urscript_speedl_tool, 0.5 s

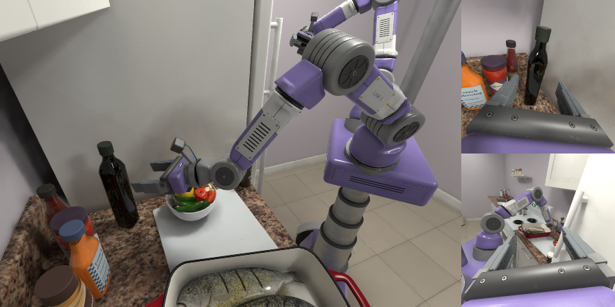R 279 122 918, -26 8 -96, -92 -34 22, 94. L -205 370 467, -94 26 23, 24 0 97, 76. Camera 567, 1 54 84, 100 -2 0

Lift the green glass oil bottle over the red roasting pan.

speedl(in_tool([0.000, 0.000, 0.000, 0.00, 0.00, 0.00]), a=5) # right
rq_move(0) # right
speedl(in_tool([-0.006, -0.001, 0.114, 0.12, 0.00, -0.03]), a=5) # left
rq_move(49) # left
